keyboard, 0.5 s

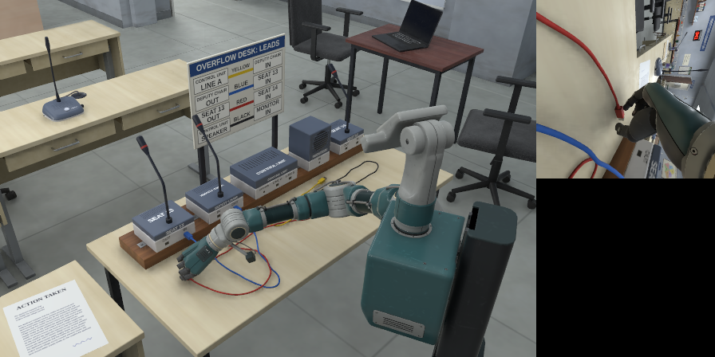R -238 1102 1185, -52 74 43, -53 12 -84, 17, tips 15 25 124, 15 70 126, 7 43 73, -10 41 65, -22 39 58. Base. Camera 1128, 0 55 84, 100 0 0

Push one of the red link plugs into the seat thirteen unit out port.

> d3 r29 s9 k6 e13 j1 x1 ring 0 -1 1
